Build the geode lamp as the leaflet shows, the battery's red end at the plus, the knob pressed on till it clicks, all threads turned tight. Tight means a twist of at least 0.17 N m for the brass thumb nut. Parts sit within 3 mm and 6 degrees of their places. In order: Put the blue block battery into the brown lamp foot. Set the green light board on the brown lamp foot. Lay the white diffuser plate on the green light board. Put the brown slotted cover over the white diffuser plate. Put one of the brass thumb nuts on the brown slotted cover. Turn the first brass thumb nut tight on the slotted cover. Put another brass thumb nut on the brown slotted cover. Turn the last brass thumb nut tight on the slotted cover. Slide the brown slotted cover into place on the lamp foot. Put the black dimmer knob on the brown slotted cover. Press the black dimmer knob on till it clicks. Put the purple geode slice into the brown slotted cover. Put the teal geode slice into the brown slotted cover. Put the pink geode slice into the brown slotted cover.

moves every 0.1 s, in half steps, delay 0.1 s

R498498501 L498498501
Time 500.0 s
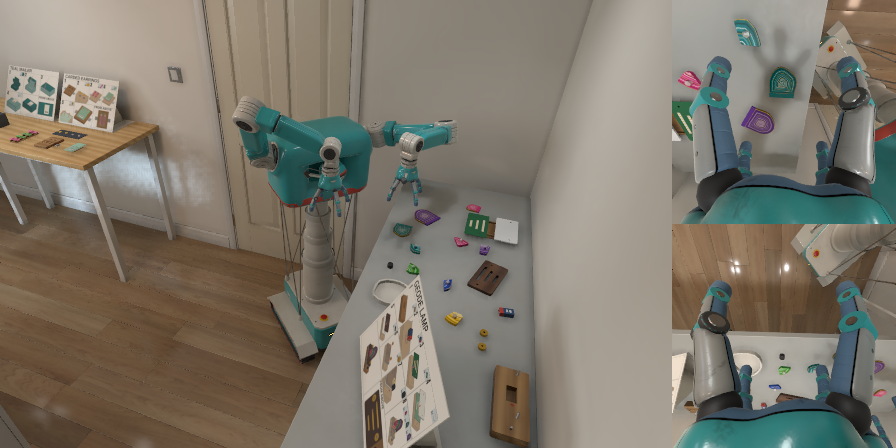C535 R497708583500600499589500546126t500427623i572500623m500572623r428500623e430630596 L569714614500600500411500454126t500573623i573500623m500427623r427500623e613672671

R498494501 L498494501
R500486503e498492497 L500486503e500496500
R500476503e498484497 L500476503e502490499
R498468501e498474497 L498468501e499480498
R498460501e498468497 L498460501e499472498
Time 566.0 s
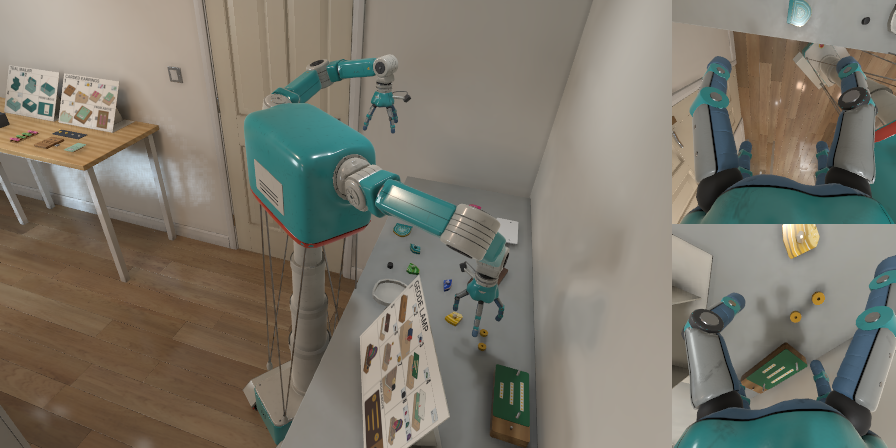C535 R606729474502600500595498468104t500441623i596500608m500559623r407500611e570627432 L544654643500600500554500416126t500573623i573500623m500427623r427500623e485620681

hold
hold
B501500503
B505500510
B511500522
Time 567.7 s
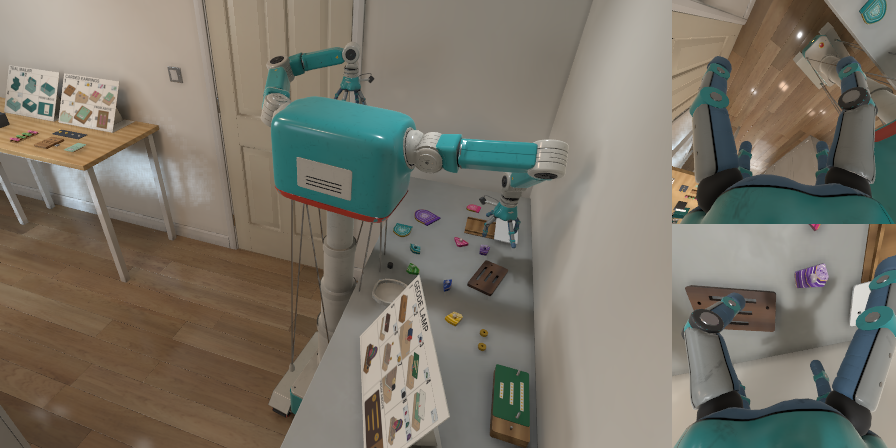C535 R655729580501600501597499522104t500441623i596500608m500559623r407500611e647628524 L513654690500600500590500457126t500573623i573500623m500427623r427500623e443620691

B527519536
B522521527
B517522517
R500496493 B513524506
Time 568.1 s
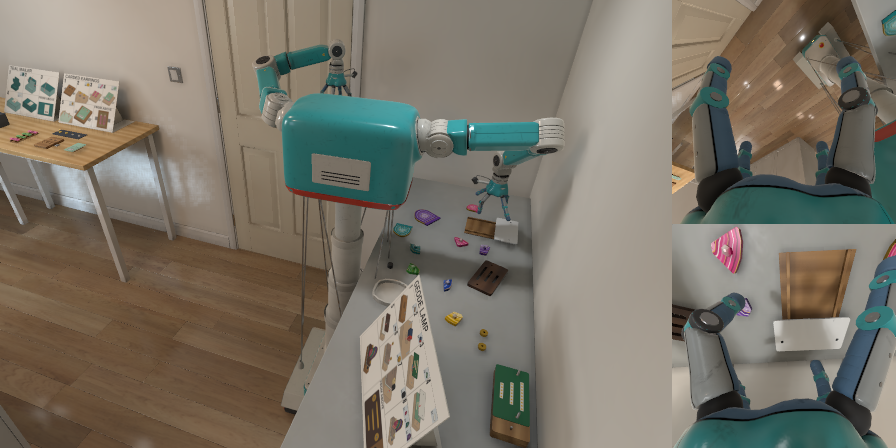C535 R659729618501600501592499539104t500441623i596500608m500559623r407500611e661628562 L499654702500600500596500474126t500573623i573500623m500427623r427500623e430620690

L500496493 B508525495
B503526485
hold
hold
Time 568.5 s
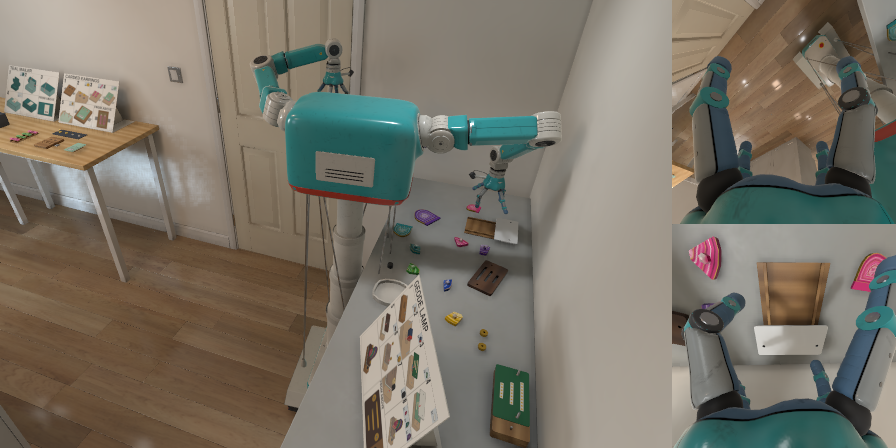C535 R659729625501600501591499541104t500441623i596500608m500559623r407500611e662627569 L498655705500600500597500475126t500573623i573500623m500427623r427500623e429620692

hold
L500500504
hold
hold
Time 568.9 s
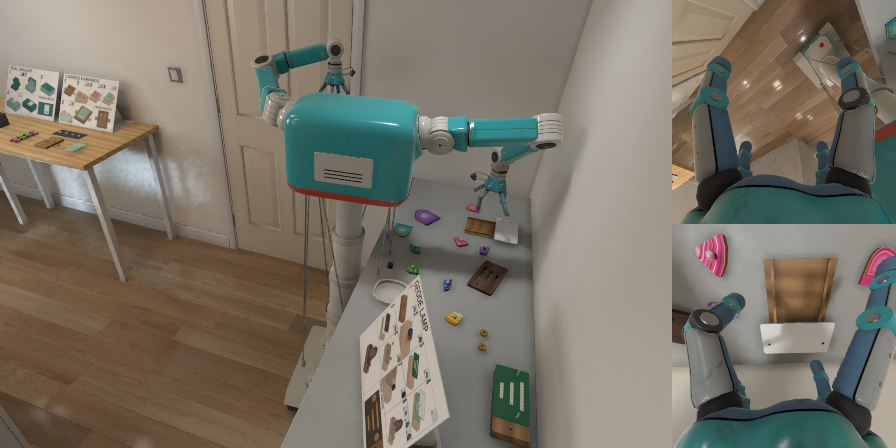C535 R659729623501600501591499540104t500441623i596500608m500559623r407500611e662627567 L499654704500600500597500475126t500573623i573500623m500427623r427500623e430620692

hold
hold
hold
R514506500500512500500t500501500 B500500500
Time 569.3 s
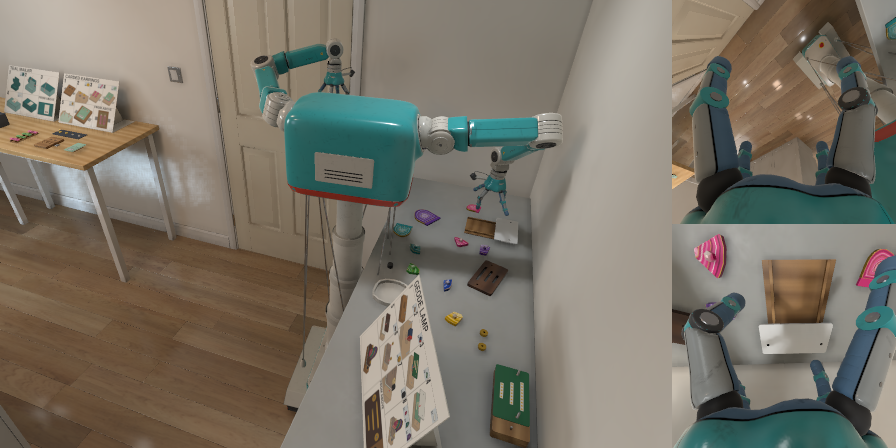C535 R659729623501600501591498541104t500441623i596500608m500559623r407500611e662627568 L498654704500600500597500475126t500573623i573500623m500427623r427500623e429620692

R529516500500528500500t500505500i498500502m500494500r499500499
R543524497499544502500t500501500i501500500m500499500r497500497
R558532492499556502500t500503500i499500501m500495500r498500498 L502496497
R571540494499566502500t500498500i500500499m500502500r497500497
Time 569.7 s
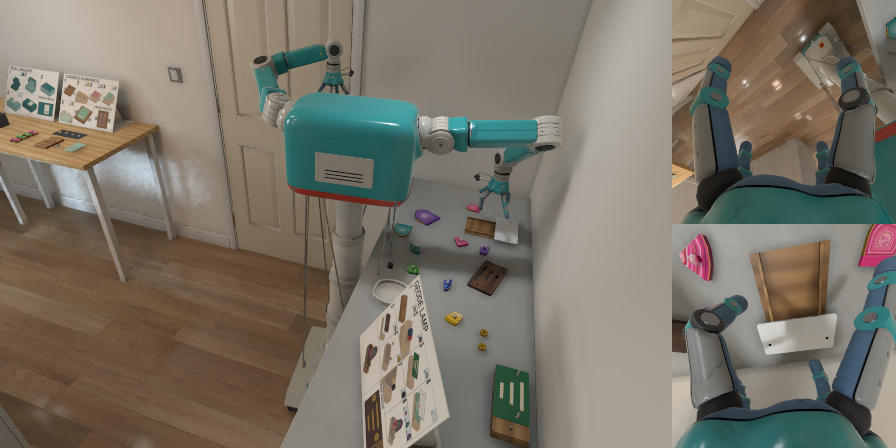C535 R665732624501600501597499523099t500444623i596500609m500556623r407500612e663631569 L498654704500600500597500476126t500573623i573500623m500427623r427500623e429620691

R574544496499570502500
R560550496500558500500i503500497
R542554494500542500500i503500497
R524548496500522500500
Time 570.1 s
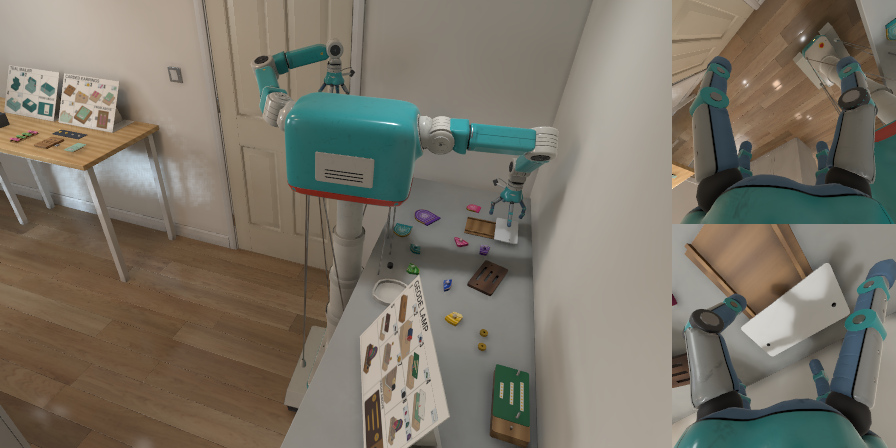C535 R679742623500600500597500475102t500442623i593500611m500558623r408500612e663641570 L498654704500600500597500476126t500573623i573500623m500427623r427500623e429620691

R509536501501508498500
R501518503
hold
L498498496
